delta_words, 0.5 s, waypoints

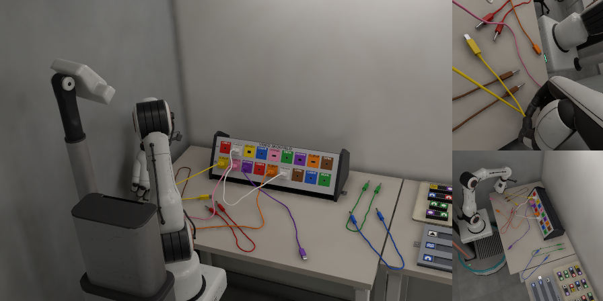R -372 1145 1701, -37 88 29, 19 38 -90, 0, tips 26 55 153, 27 72 155, 9 63 90, -14 60 80, -31 59 73. Base. Camera 1178, -3 50 87, 100 7 0

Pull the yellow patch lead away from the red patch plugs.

R left 8 down 3 near 4 tipaway 0 open 20t498485503i495529503m499499515r500497513l501498509 B500500501
